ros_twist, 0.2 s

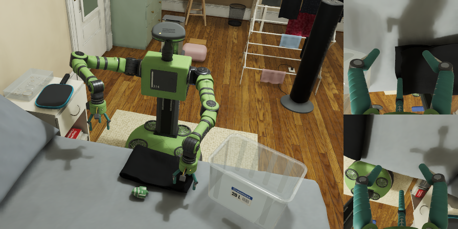R 461 -269 174, 13 5 -99, 77 -64 7, 89. L 646 229 76, 4 0 -100, 34 -94 1, 99. Camera 1692 281 1222, -80 -11 -58, -18 98 6

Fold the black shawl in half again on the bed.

right_twist: {linear: {x: 0.000, y: 0.000, z: 0.000}, angular: {x: 0.00, y: 0.00, z: 0.00}}
right_gripper: {position: 0.089}
left_twist: {linear: {x: -0.059, y: 0.015, z: -0.014}, angular: {x: -0.10, y: 0.00, z: -0.21}}
left_gripper: {position: 0.092}
